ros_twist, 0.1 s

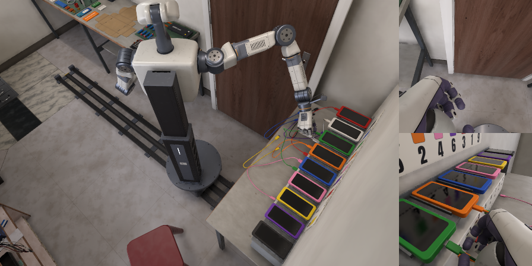R -90 -752 913, -23 -54 -81, -93 36 3, 1, tips 17 32 106, 19 53 107, 7 43 74, -10 40 66, -21 39 60. L 365 63 946, -51 -44 -74, -86 21 46, 14, tips 17 -26 106, 17 -67 108, 7 -43 74, -10 -40 66, -21 -39 60. Base. Camera -869 -352 2104, 53 15 -84, 12 -99 -10

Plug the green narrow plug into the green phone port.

right_twist: {linear: {x: 0.000, y: 0.000, z: 0.000}, angular: {x: 0.00, y: 0.00, z: 0.00}}
right_gripper: {position: 0.000}
right_thumb: {thumb_x: 0.021, thumb_y: 0.097, thumb_z: -0.079}
right_index: {index_x: 0.025, index_y: -0.080, index_z: -0.081}
right_middle: {middle_x: 0.000, middle_y: 0.000, middle_z: 0.000}
right_ring: {ring_x: 0.000, ring_y: 0.000, ring_z: 0.000}
right_little: {little_x: 0.000, little_y: 0.000, little_z: 0.000}
left_twist: {linear: {x: 0.000, y: 0.000, z: 0.000}, angular: {x: 0.00, y: 0.00, z: 0.00}}
left_gripper: {position: 0.015}
left_thumb: {thumb_x: 0.000, thumb_y: 0.000, thumb_z: 0.000}
left_index: {index_x: 0.000, index_y: 0.000, index_z: 0.000}
left_middle: {middle_x: 0.000, middle_y: 0.000, middle_z: 0.000}
left_ring: {ring_x: 0.000, ring_y: 0.000, ring_z: 0.000}
left_little: {little_x: 0.000, little_y: 0.000, little_z: 0.000}
cmd_vel: {linear: {x: 0.000, y: 0.000}, angular: {z: 0.00}}
